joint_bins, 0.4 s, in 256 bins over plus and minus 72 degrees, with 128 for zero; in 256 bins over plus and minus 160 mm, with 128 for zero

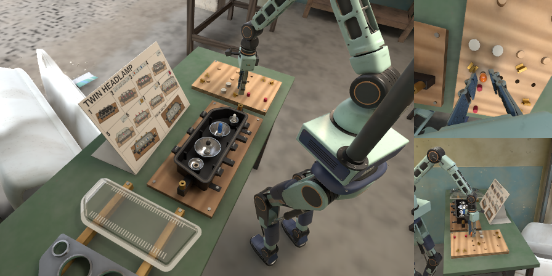R joints -10 40 4 105 -5 35 -45, 505 105 31, 0 -1 -100, 88 -47 1, 35. Torso joints 392. Base. Camera -259 779 765, 56 -37 -74, -49 -87 6

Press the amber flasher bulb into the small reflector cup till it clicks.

128 128 128 128 128 128 128 12 128 128 128 128
